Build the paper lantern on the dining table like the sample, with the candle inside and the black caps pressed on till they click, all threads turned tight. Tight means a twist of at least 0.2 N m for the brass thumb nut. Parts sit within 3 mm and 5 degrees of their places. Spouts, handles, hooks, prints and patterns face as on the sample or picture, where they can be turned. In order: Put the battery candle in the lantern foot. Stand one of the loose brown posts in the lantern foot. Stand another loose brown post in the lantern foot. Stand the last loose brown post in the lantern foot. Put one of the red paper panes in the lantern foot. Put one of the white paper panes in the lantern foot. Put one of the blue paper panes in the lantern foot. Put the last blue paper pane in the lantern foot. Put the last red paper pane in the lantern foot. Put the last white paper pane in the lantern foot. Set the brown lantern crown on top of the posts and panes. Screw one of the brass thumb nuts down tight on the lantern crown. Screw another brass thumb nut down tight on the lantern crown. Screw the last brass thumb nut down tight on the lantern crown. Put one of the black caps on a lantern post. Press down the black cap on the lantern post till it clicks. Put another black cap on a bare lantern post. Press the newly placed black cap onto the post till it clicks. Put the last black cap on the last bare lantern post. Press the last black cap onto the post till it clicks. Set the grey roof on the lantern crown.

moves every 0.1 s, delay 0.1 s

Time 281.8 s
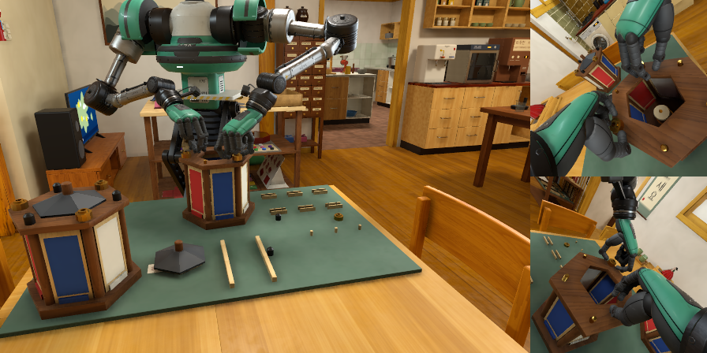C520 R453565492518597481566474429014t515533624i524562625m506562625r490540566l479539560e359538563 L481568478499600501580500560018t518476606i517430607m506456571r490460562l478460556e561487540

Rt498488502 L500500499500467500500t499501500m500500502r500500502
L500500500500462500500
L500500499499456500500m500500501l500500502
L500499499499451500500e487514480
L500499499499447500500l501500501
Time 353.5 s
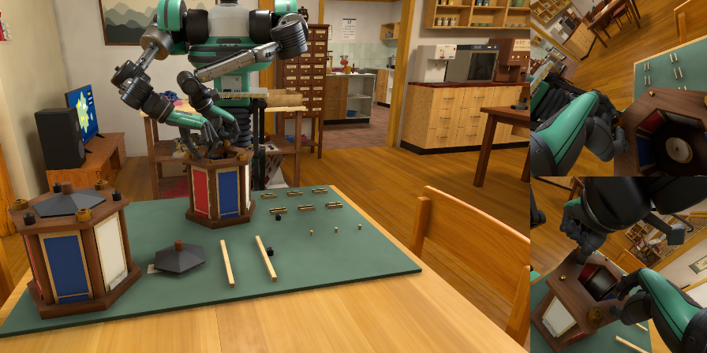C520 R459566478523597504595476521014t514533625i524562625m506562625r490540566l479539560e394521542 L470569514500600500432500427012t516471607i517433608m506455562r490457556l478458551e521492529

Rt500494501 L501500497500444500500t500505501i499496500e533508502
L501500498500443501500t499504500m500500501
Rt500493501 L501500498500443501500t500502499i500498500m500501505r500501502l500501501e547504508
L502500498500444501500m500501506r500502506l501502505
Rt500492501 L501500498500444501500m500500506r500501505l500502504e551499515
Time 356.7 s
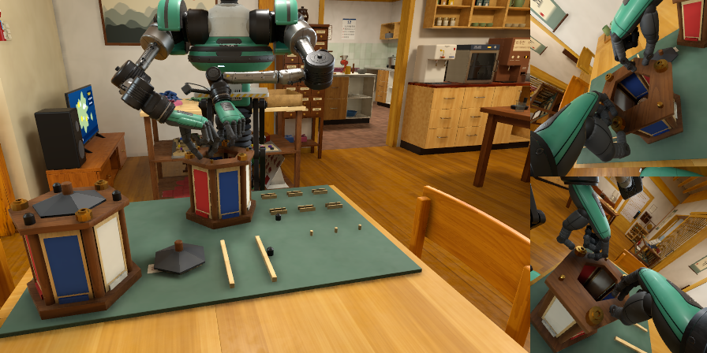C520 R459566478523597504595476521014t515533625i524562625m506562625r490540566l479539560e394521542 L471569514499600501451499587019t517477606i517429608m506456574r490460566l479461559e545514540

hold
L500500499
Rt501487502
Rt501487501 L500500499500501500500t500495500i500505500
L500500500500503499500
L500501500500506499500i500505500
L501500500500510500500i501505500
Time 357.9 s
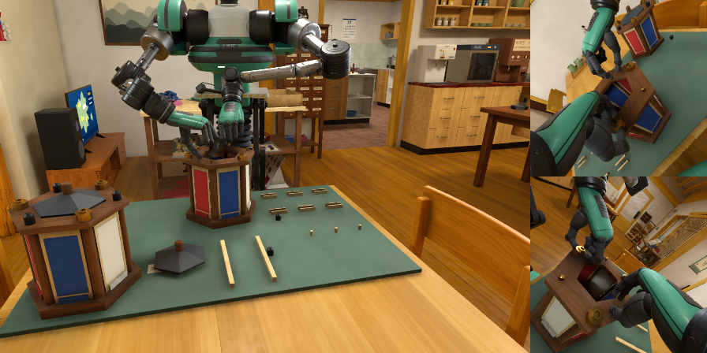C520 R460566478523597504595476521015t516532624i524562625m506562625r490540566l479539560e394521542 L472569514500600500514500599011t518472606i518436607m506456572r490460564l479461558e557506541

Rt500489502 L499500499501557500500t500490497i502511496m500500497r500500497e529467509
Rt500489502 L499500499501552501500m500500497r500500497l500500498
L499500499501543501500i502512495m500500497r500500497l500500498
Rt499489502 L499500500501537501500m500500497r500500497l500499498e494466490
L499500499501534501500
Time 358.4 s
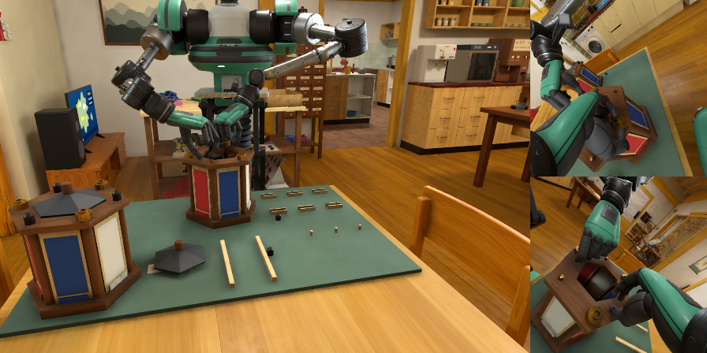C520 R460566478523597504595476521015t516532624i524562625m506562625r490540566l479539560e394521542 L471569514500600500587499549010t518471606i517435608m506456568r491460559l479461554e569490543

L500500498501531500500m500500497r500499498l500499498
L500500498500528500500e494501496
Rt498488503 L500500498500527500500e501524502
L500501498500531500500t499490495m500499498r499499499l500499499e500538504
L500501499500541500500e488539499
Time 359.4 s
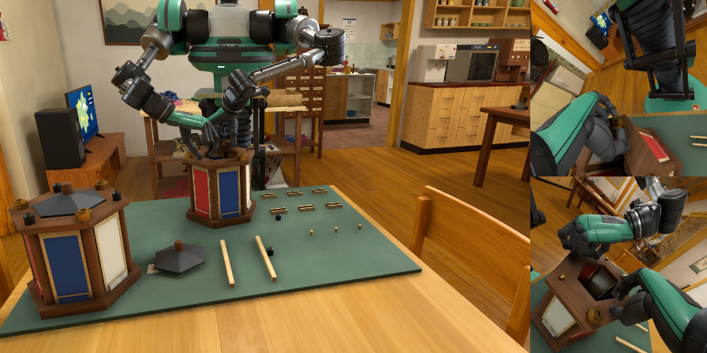C520 R460566478523597505595476521014t516533624i524562625m506562625r490540566l479539560e394521542 L471569514499600500558501419011t518471606i517436608m506455563r490457556l478458551e551496535

L499501500500557499500e449496488
L499500500499557499500
L499500500499556499500e457487494
L500500499499556499500
L500500499499557499500e472485498
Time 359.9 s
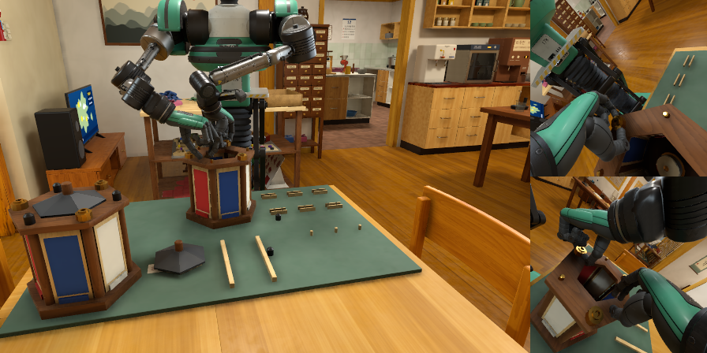C520 R460566478523597505595476521015t516532624i524562625m506562625r490540566l479539560e394521542 L471569514499600501461501408011t519471606i517436608m506455563r490457556l478458551e527494529

Rt497488502 L500500499499552499500
L500500498499532499500
hold
hold
hold
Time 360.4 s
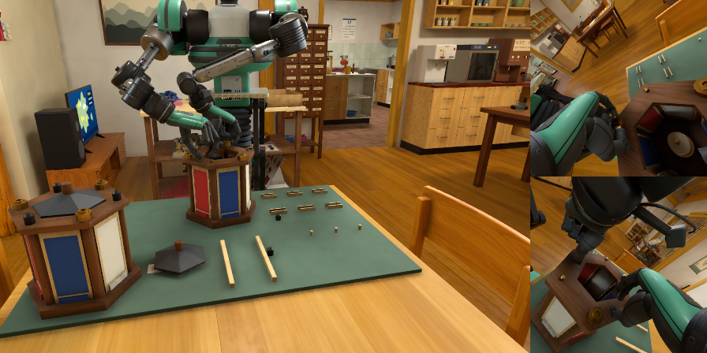C520 R460566478523597505595476521015t515532624i524562625m506562625r490540566l479539560e394521542 L471569514500600501416501445011t518471606i517435608m506455563r490457556l478458551e519490529

hold
Rt498488503 L499500498499495500500t499494497i502509496
L499499498499487500500t500498499i501503499
L499499498499469501500t500501500i500499500e509504500
Rt499488502 L499500498499453501500t500502500i499499500
L499500498500445500500t500502500i499498500
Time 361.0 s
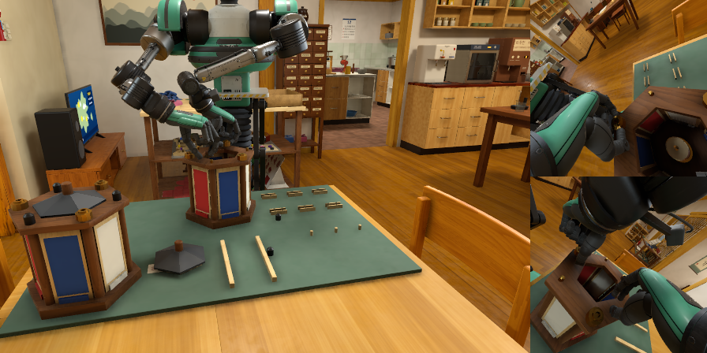C520 R459566478523597504595476521015t515532625i524562625m506562625r490540566l479539560e394521542 L471569514500600500430500428012t518472607i518435609m506455563r490457556l478458551e521491529

L500500498500444500500t500503500i499498500e532508502
L501500497500444501500t500505500i500495499m500501502r500501502l500501501
L501500497500444501500t499504500m500501506r500502504l500501503e547502507
L501501498500444501500t499502500i500498499m500500507r500503505l501502506
Rt499487501 L501501498500444501500t499500500m500500506r500501506l501501504e550499514
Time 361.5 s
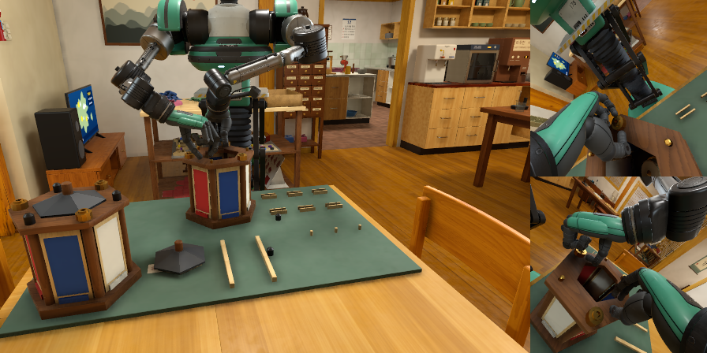C520 R459566478523597504595476521015t515532625i524562625m506562625r490540566l479539560e394521542 L470569514501600500525499403019t518477607i517429608m506456565r490458558l478459552e538495530

L501501498500444501500m500500506
L502500498500444501500r500499503l500500502e546491518
L501500500500449501500r500500502
L501500500499455501500r500500502e526478511
L500500499499460501500l500500502
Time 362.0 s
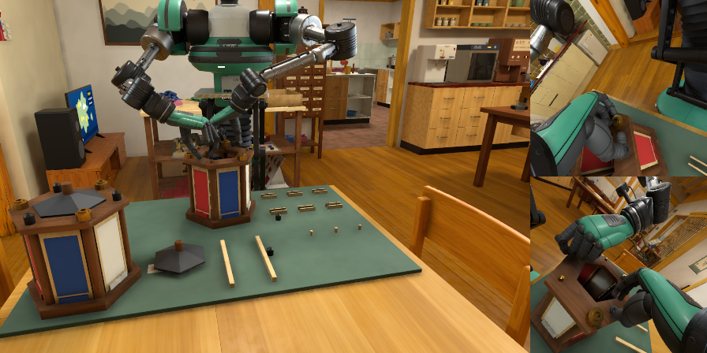C520 R460566478523597504595476521016t515531624i524562625m506562625r490540566l479539560e394521542 L471569513501600501595499469020t517477607i517429608m506456574r490459564l478460557e562492538

Rt499489502 L500500499500466501500r500501501e506474501
L500501501501471500500e500476498
L500500501501474500500l501501501
Rt500489502 L500500500500472500500
Rt500489502 L501501500500466500500
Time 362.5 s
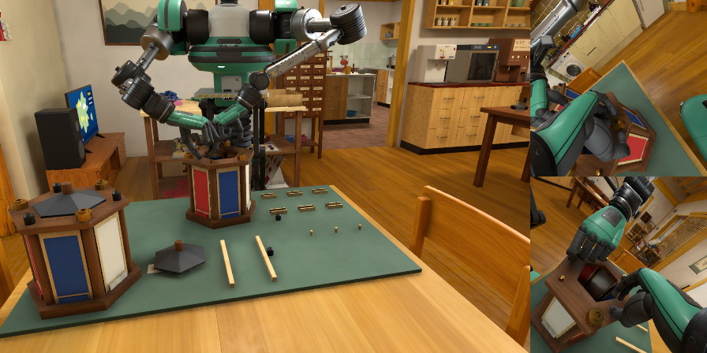C520 R460566478523597504595476521015t515531624i524562625m506562625r490540566l479539560e394521542 L471569514500600501596499528019t517477607i517429608m506456574r490460566l478460559e566480540

L501500499500461500500
L501500498499455500500
Rt500490503 L501500498499449500500e487533499
L500500498499445500500
L499500499499443500500e463530487
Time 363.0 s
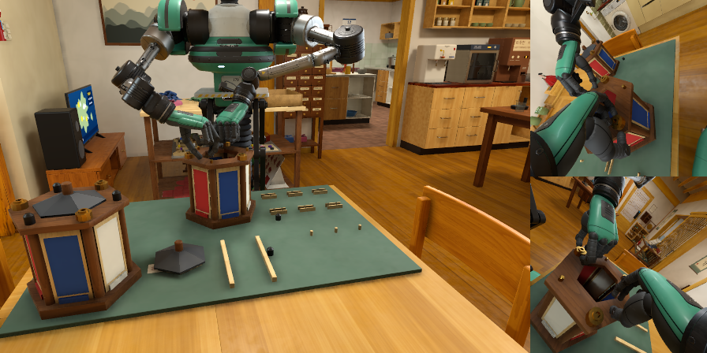C520 R460566478523597504595476521015t515531624i524562625m506562625r490540566l479539560e394521542 L472569514499600502552498585019t517477607i517429608m506456574r490460566l479461560e567496543

Rt500490502 L499501500500442500500
L499501500500443499500e452530491
L500500501500454498500
L500500501500475498500
Rt500489501 L500501500501492499500
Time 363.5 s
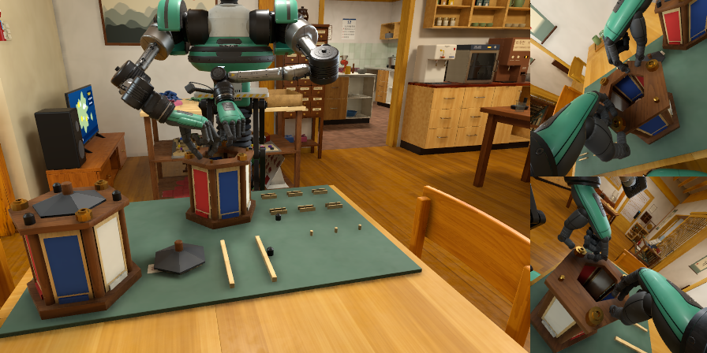C520 R459566478523597504595476521014t515532625i524562625m506562625r490540566l479539560e394521542 L471568514498600500458499591019t517477607i517429608m506456574r490460566l479461560e547511539

Rt500488501
hold
L500501499500502500500t501495500i501505500
L499501499500506499500
L499500499500510499500i500505500
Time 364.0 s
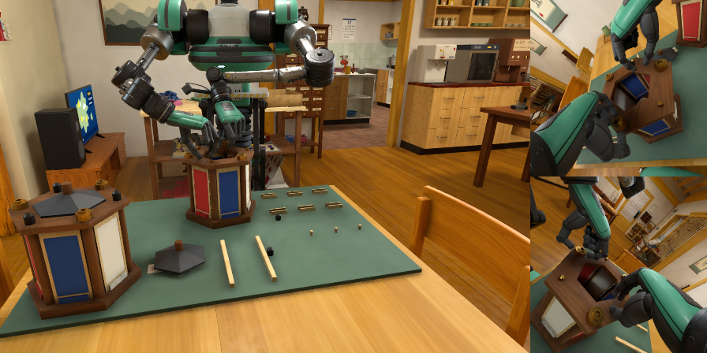C520 R460566478523597504595476521015t515532624i524562625m506562625r490540566l479539560e394521542 L471569514499600501452499588018t517477607i517430608m506456574r490460566l479461560e545512539

L500500500501512500500t500498500
L500500499501521500500t499502499e517487499
L500501498501537500500t499498498i501506497m500500499r500499499l500500498
L500501498500550500500t500493497i502509496m500500497r500500497e540472507
Rt500489503 L500500499500556500500t501491497i502510495l501500497
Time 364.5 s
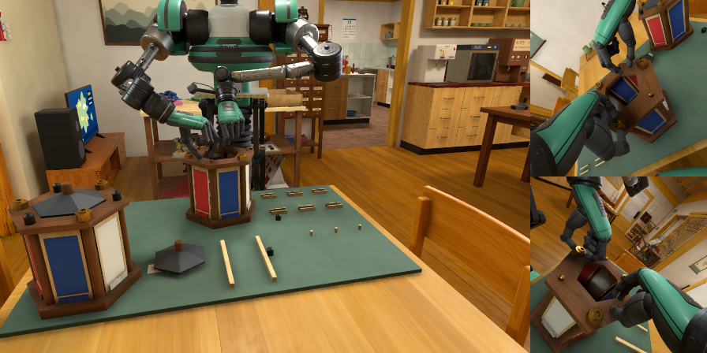C520 R459566478523597504595476521015t515532624i524562625m506562625r490540566l479539560e394521542 L471569514500600502487499599013t517474606i517435608m506456574r490460566l479461559e553506539

L500499499500557500500t501491497i502511496m500500497r500500497e537469512
L500500499501557500500t501490497m500500497r500500497l501500497
Rt499490502 L499500499501552501500m500500497r500500497e515466502
L499500499501541501500t500491496m500500497r500500497l500500498
L499500499501533501500i502512495m500500497r500500497l500500498
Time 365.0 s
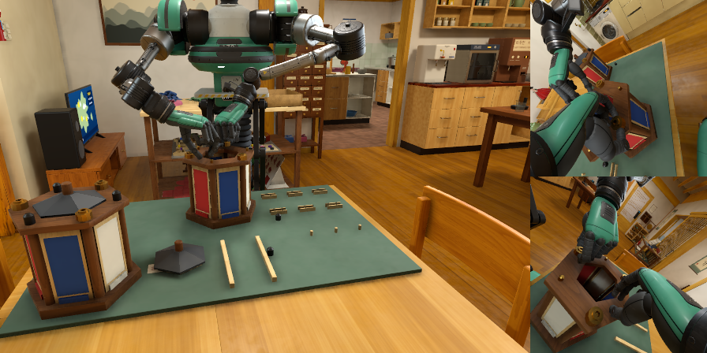C520 R460566478523597504595476521015t516532624i524562625m506562625r490540566l479539560e394521542 L471569514501600501576498565010t518471606i518436608m506456569r491460561l479461555e568490542

L499501499501531501500
L500500499500529500500m500500497r500499498l500499498
L500500498499527500500e492494495
L499500498500526500500e501519501
Rt499488502 L500501499501526500500m500499498r499499499l500499499e504532504
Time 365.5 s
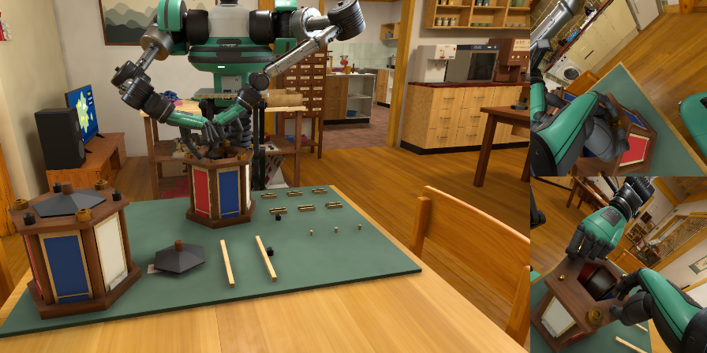C520 R459566478523597504595476521014t515533624i524562625m506562625r490540566l479539560e394521542 L471569514501600500599499515010t519471607i518436608m507456564r491460558l479460552e564478538

L500501499501532500500e498538503
L500501499501544500500
L499501499500553500500t499491495r500499499l500499499
L499501499500556500500
L499501500500556500500e453506482
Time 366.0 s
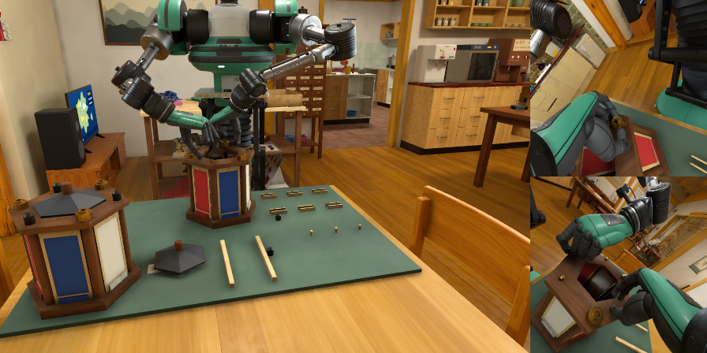C520 R460566478523597504595476521014t515532624i524562625m506562625r490540566l479539560e394521542 L471569514500600500586500448011t519471607i518436608m506455562r490459557l478459551e558493537

L499501500500557500500
L499500500500557499500e449498487
Rt498488502 L499500500500557499500
L500500500500557499500e456493494
L500500500499557499500e460487495
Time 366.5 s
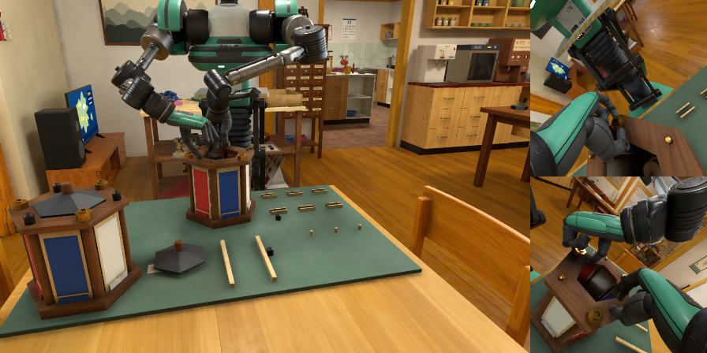C520 R460566478523597505595476521015t516532624i524562625m506562625r490540566l479539560e394521542 L471569514498600500500500400011t519471607i518436608m506455562r490458556l478458551e534495530

L500500500499557499500
Rt498488501 L500500500499556499500e475485498
L500500499499546499500
L500500499499525499500
Rt498488502 Lt497491496i502512494r500499500
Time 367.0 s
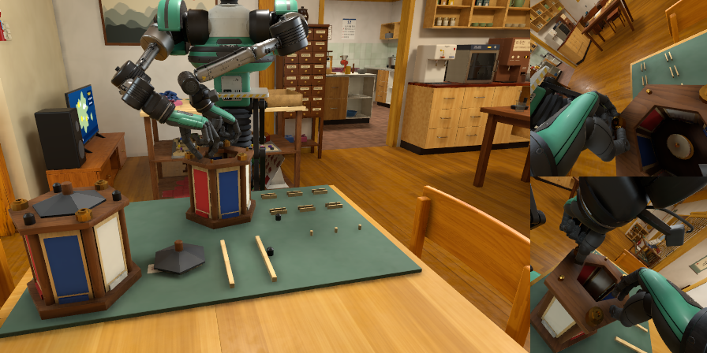C520 R460566478523597505595476521015t515532624i524562625m506562625r490540566l479539560e394521542 L471569515499600501418500443011t519471607i518436608m506455562r490458556l478458551e519488528

hold
hold
L499500499500493499500t499495498i501507497
L499500499500483499500t501500500i500501500
Rt498489503 L498500498499466499500t501501500i500499500r500501500
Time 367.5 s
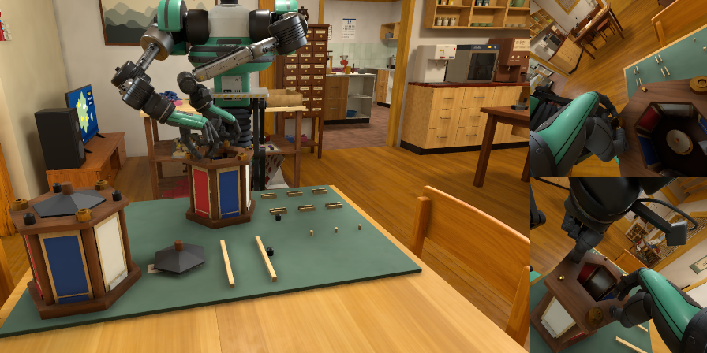C520 R460566478523597505595476521015t515532623i524562625m506562625r490540566l479539560e394521542 L471569514500600501416500446011t517471607i517436608m507455562r490457556l478458551e519488528

L499500498499452500500t501502500i500498500e516508500
L500500497500445500500t500503500i500498500
L500500497500444500500t500503500i499498499e533507502
L501501497500444501500t499505500i499495499m500501504r500501502l500501501
L501501497500444501500t499503499m500502507r500501506l500502505e546502506
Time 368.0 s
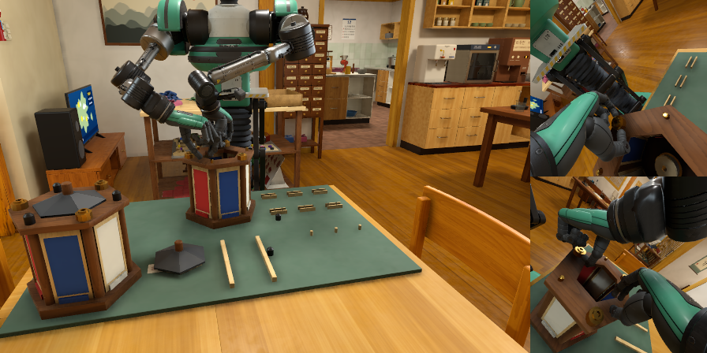C520 R459566478523597504595476521014t515532624i524562625m506562625r490540566l479539560e394521542 L470569514501600500483500401015t518475607i517433609m506455562r490458556l478458551e528493529

Rt498488502 L501501498500443501500i500498500m500502508r500501505l500502504
L501500498500443501500m500500506l500500504
L502500498500444501500t500499500m500499505r500500502l501501504e551495517
L502500498500445501500l501501504
Rt498488502 L501500499500450501500r500500502e536485515
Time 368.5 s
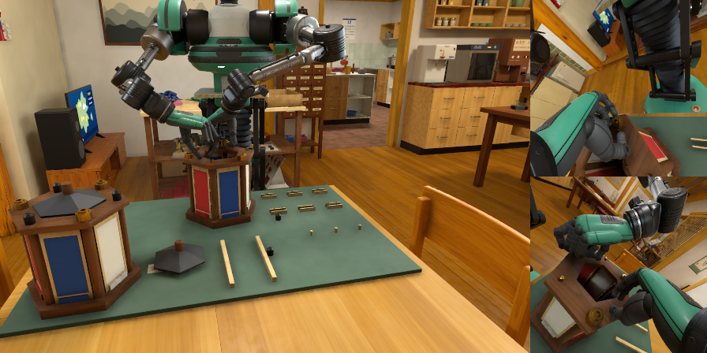C520 R459566478523597505595476521014t515532624i524562625m506562625r490540566l479539560e394521542 L470569514501600501576500435019t517477606i517429608m507457572r490460562l478460556e553493535

L501501499499455500500r500500502l500500502e525475510
Rt498487502 L501500499499460500500
L500499499500468501500r500500502e505471501
L500500500500475501500e497469497
L500500500500478500500
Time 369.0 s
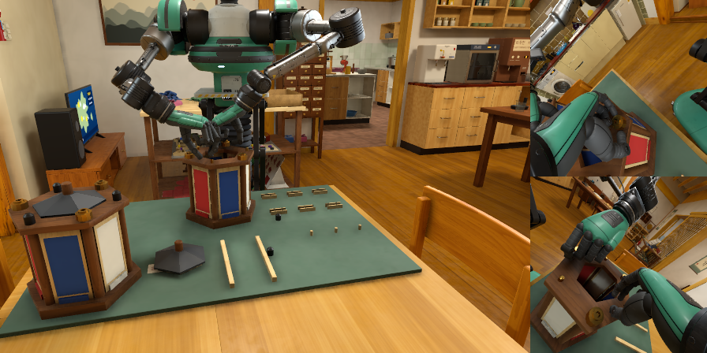C520 R460566478523597505595476521015t515532624i524562625m506562625r490540566l479539560e394521542 L471569514500600501600500508019t517476606i517429608m506456574r490460565l478461560e564481539

Rt499487501 L500501501501478500500
L500501500501474500500
L501501499500465500500
L502500498499457500500
L501499497499450500500e498539505
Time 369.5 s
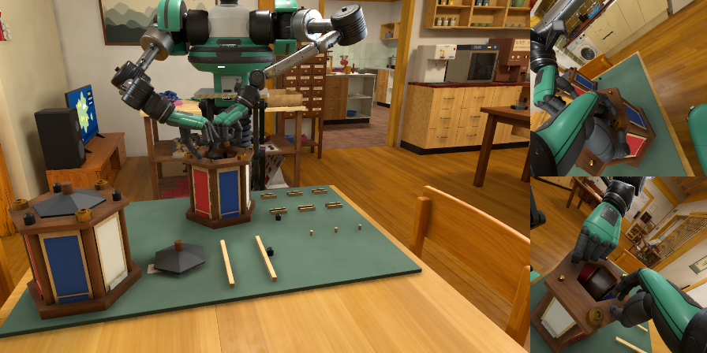C520 R460566478523597505595476521015t515532623i524562625m506562625r490540566l479539560e394521542 L471569515500600502585499552019t517476606i517429608m506456574r491460566l478461560e567483541

L500499498499446500500
Rt499489503 L499500499499444500500e469530489
L499501500499443500500
Rt499489503 L499501500500443499500e454530488
Rt499489502 L499501501500444499500
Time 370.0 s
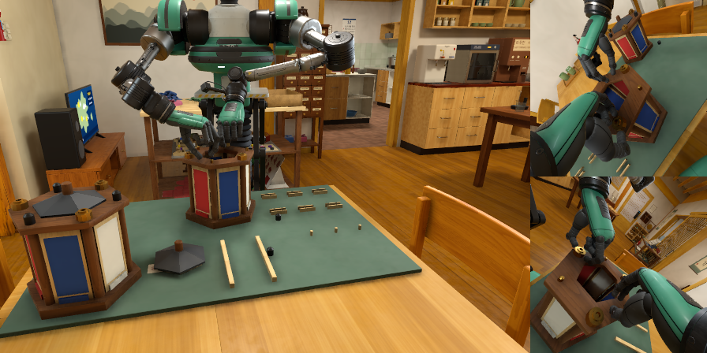C520 R460566478523597504595476521015t515532624i524562625m506562625r490540566l479539560e394521542 L471569514498600501505499600019t517476606i517429608m506456574r491460566l478461560e558501539

L499500501500461499500
hold
L501501499501497499500
hold
Rt500488502
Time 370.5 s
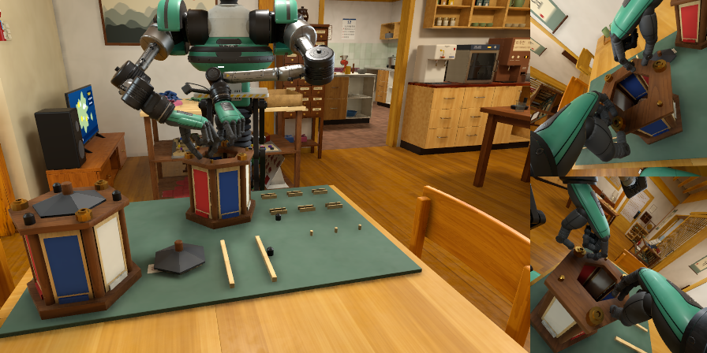C520 R459566478523597504595476521014t515532624i524562625m506562625r490540566l479539560e394521542 L471569514499600500452499588019t517476606i517429608m506456574r490460566l478461560e545510538

hold
Lt500496500i500505499
L499500499500502499500t500495500
L499500499501506499500i501505500
L500500499501510499500i500505500e506492498
L501500499501519499500t500500499i500503499
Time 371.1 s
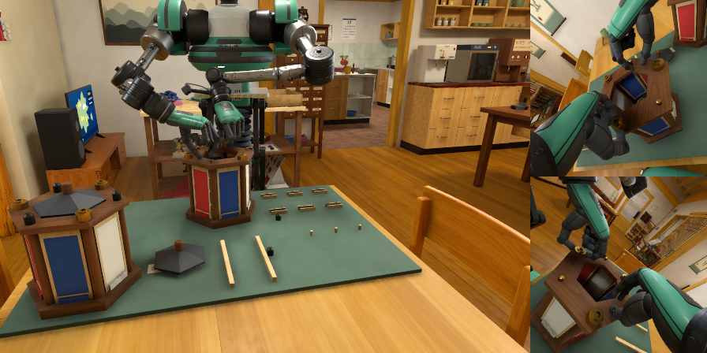C520 R459566478523597504595476521015t515532624i524562625m506562625r490540566l479539560e394521542 L471569514500600501456499590013t517473606i517433608m507456574r491460566l478461560e545510537

L500501499500536500500t500496498i501506497m500500498r500500498l501500497
L500501498500549500500t501492496i502509495m500500497r500500497e541474507
L500500498501555500500t501491497m500500497
L500500498501556500500t501490497i502511496m500500497r499500497l501500497e538467511
L499500499501557501500m500500497r499500497
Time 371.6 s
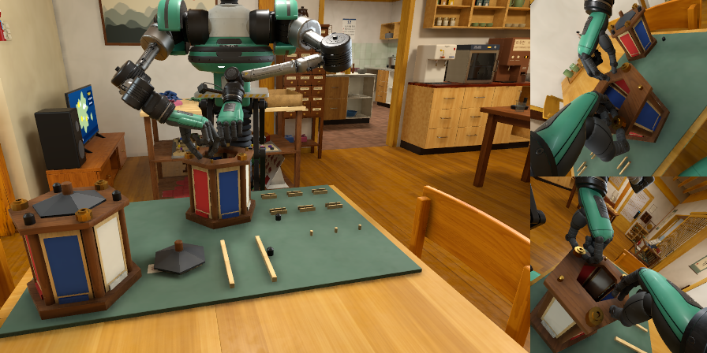C520 R460566478523597504595476521015t515532624i524562625m506562625r490540566l479539560e394521542 L471569514501600501521499598011t518472606i518435607m507456571r491460563l479461557e560499539

L499500499501553501500m500500497
L499501499500544501500m500500497r500499497l500500498e505468498
L499501500500536501500i502512495m500500497l500500498
L499501501501532500500
L500501500501528500500m500500497r500499498l500499498e482466489
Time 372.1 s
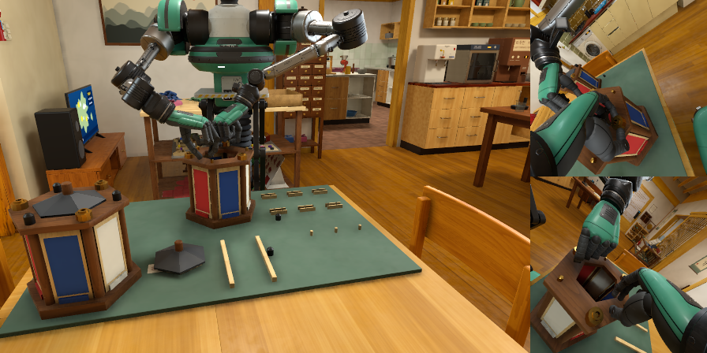C520 R460566478523597504595476521015t516532624i524562625m506562625r490540566l479539560e394521542 L471569514500600500589500546011t518471606i517435608m507456566r490459559l479461554e566482540

L500501499500524500500e489487494
Rt498488502 L500501499500522500500e501513500
L500501499501522500500t500490496m500499499r500499499l500499499e507530504
L500501499501523500500e506535505
L500501499500532499500e498539503
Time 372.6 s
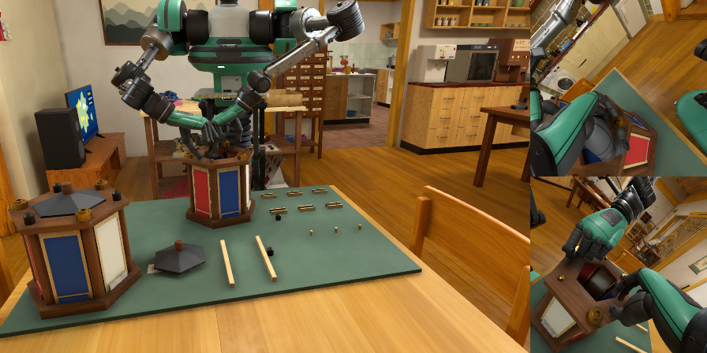C520 R459566478523597505595476521014t515532624i524562625m506562625r490540566l479539560e394521542 L471569514500600500600500504011t518472606i517435608m507456563r490458557l478460552e563480538

L500501499500546499500
Rt498488502 L500501500500554500500
L500501500501557501500
L500501500501557500500e452506482
L500501500500557500500
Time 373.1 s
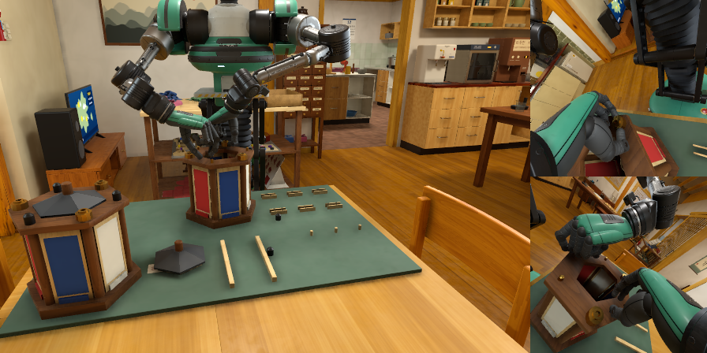C520 R460566478523597505595476521014t516532624i524562625m506562625r490540566l479539560e394521542 L470569514499600500571501430011t518472606i517435608m507455563r490458556l478459551e553495535

L500501500499556500500e450497487
L500501500500556499500
L500501500500556499500
Rt497487503 L500501500500556499500e462490497
L501501500499556500500e469483497
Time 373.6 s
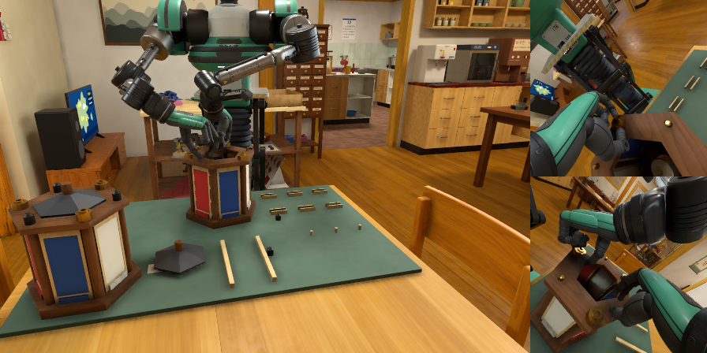C520 R460566478523597505595476521014t515532624i524562625m506562625r490540566l479539560e394521542 L470569514499600501477501403011t518472606i517435608m507455563r490458556l478459551e528494529

L501501499500556500500
L501501499500540499500
Rt498487501 L500500498500518499500
hold
hold
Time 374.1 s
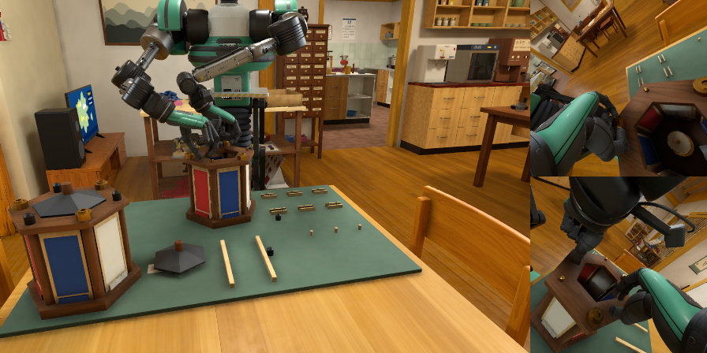C520 R460566478523597504595476521014t515532625i524562625m506562625r490540566l479539560e394521542 L471569515500600501416501446011t518472606i517435608m507455563r490458556l478459551e518488529

Rt498487502 L500500498499491500500t499491497i502511495l500499500
L500500498499481500500t500496499i501505498e506501500
L499500498500465501500t501500500i500500501l500501500
L499500497500451500500t501501500i500499500l500501500e519508501
L500500497500445500500t501502500i500498500
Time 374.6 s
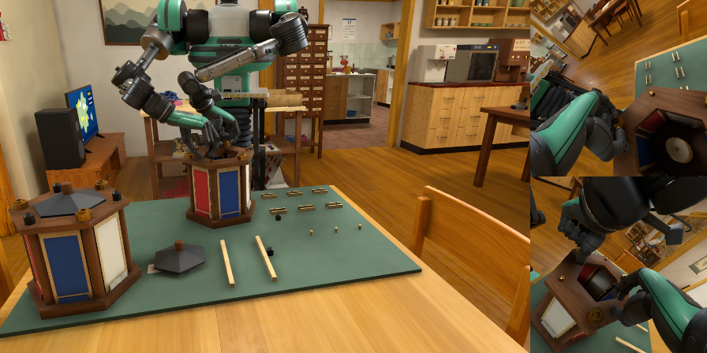C520 R460566478523597504595476521015t515532624i524562625m506562625r490540566l479539560e394521542 L471569514499600500433500426012t517472607i517435608m507455563r490458556l478458551e520490528

L501500497500444501500t501503500i500498499e536506502
L500501498500443501500t500504500i499496500
L500500498500443501500e547503507
L500500498500443501500i499497500m500500502r500501501l501500501
Rt499487502 L501500498500443501500m500501506r500501504l501502503e551497514
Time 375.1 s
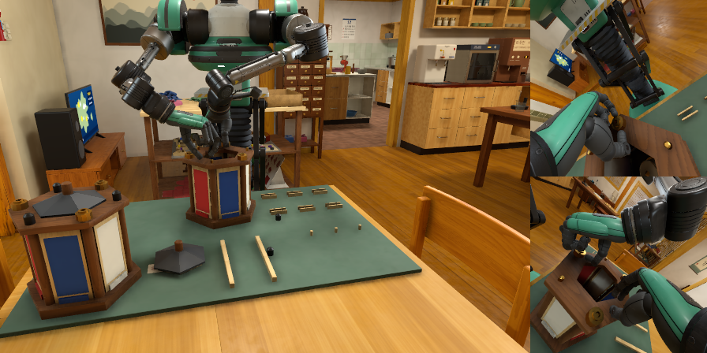C520 R460566478523597504595476521015t515532624i524562625m506562625r490540566l479539560e394521542 L470569514501600499529499404018t518476607i517430608m507455563r490458556l478459551e539493530

L501500498500444501500i500500499l501501505
L501500498500445501500t499500500m500500506r500501507e543488517
L501500499500451501500m500500506l500500502e533482514
L501500499499458501500r500501505l500500502e520475508
L500500499499463501500e510469503
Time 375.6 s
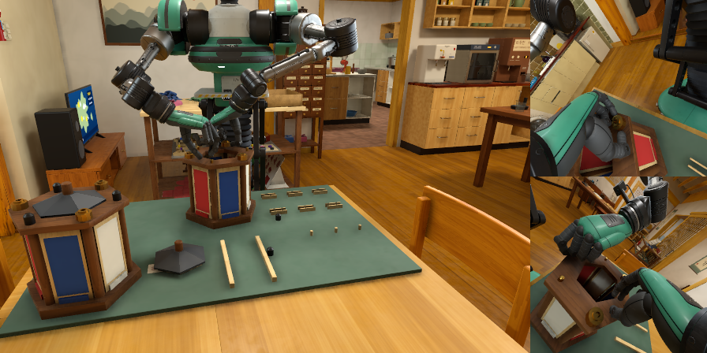C520 R460566478523597504595476521015t515532624i524562625m506562625r490540566l479539560e394521542 L471569513501600500596499472019t517477607i517429608m507456571r490459564l478460556e561488538

Rt499488502 L499499500500469501500l500500502e499468498
L499499500500475501500e491466495
L500500500500478501500l500500502
L500501500501479500500
L501500499501478500500l501500501
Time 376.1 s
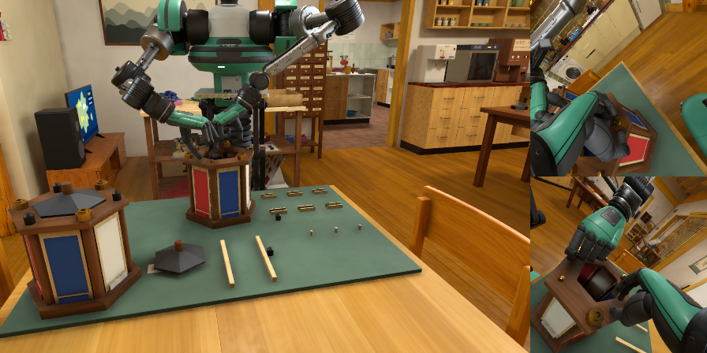C520 R460566478523597504595476521015t515532624i524562625m506562625r490540566l479539560e394521542 L471569514500600500597500525019t517477607i517429608m507456574r490460566l478461559e562473537

L502501499500471500500
L502501499500460500500m500500501e511539510
L501500498500451500500
L499499498499446500500
L499500499499443500500e472533490
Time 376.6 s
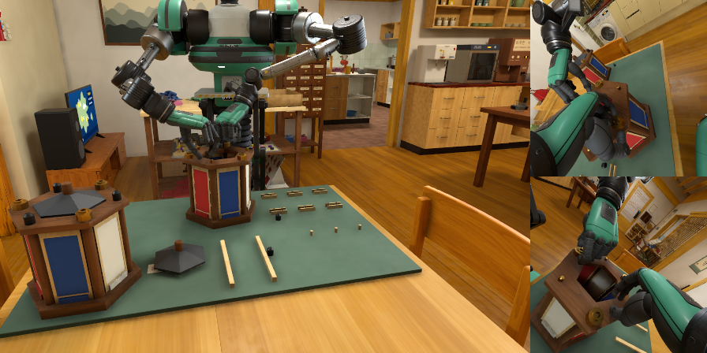C520 R460566478523597504595476521015t515532624i524562625m506562625r490540566l479539560e394521542 L472569515500600502565498576019t517477607i517429608m507456574r490460566l479461559e567489541

L499500500499443500500
Rt500488502 L499501500500443499500e455529488
L499501501500443499500
L499500501500454499500
L499501501501475498500
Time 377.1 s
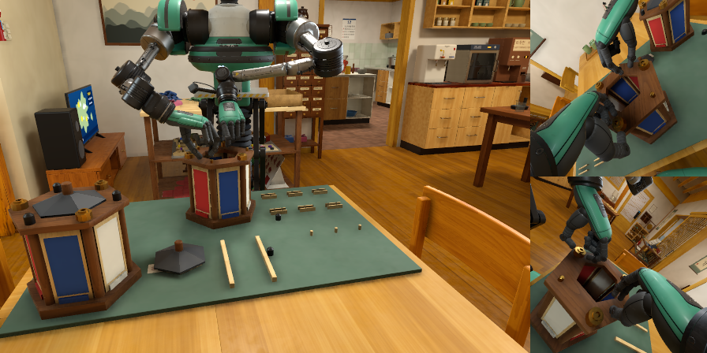C520 R460566478523597504595476521015t515532624i524562625m506562625r490540566l479539560e394521542 L471569514498600501468499595019t517477607i517429608m507456575r490460566l479461559e549506537

Rt500489502 L500501500
hold
hold
L499501499500506500500t501495500i501505500e504494498
L499501499500512500500
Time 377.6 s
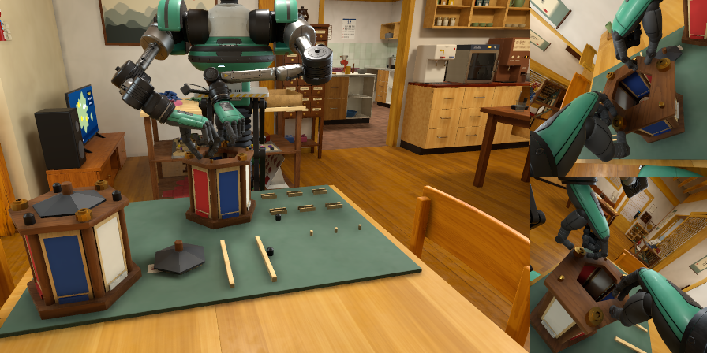C520 R460566478523597504595476521015t515532624i524562625m506562625r490540566l479539560e394521542 L471569515500600501448499585019t517477607i517429608m507456575r490460566l479461559e543510537

L500500499500514500500i501505500
L500500499500517500500i500505500
L500500498501531500500t500499500i499500500
L500501498501547500500t499502500i500501500e538473505
L500500498500555501500t499498498i501504498m500500499r500500499l500500499
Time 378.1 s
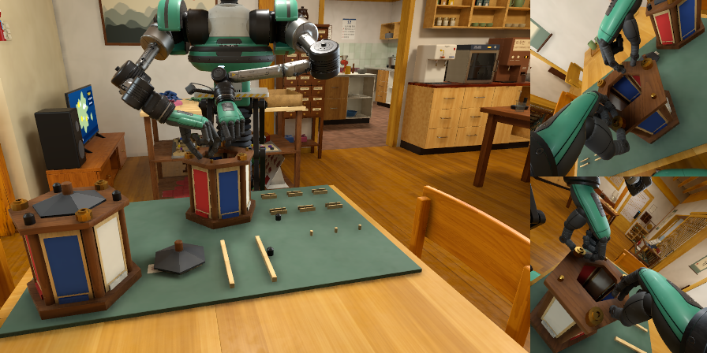C520 R459566478523597504595476521015t515532624i524562625m506562625r490540566l479539560e394521542 L471569514500600501479499598012t518472607i517434608m507456575r490460566l479461559e550505537

L500500498500556501500t500494497i502509496m500500497r500500497l500500497
Rt499489501 L500500499501556500500t501490496i502511495e531469511
L499500499501555500500m500500497r500500497l501500497
L499500499501545501500t500490497i502512495m500500497r500500497l501499498e506467499
Rt499489502 L499500500501533501500m500500497l501499498
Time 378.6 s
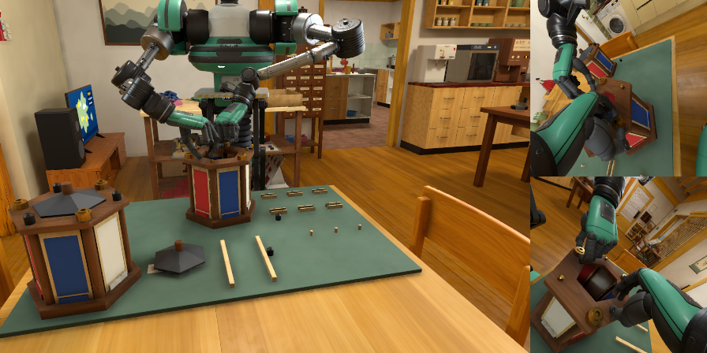C520 R460566478523597505595476521015t516532624i524562625m506562625r490540566l479539560e394521542 L471569514501600501571498570010t518471606i518435608m507456571r490460563l479461556e567488541

L499500500501527501500m500500497r500500497l500500498e489466491
L500501500501527500500t500491496m500500497l500500498e482466489
L500501499500525500500m500500497r500500497l500500498e483478491
Rt498489503 L500501499500522500500e497501498
L500500499500521500500m500500497r499499498l500499498e507522503
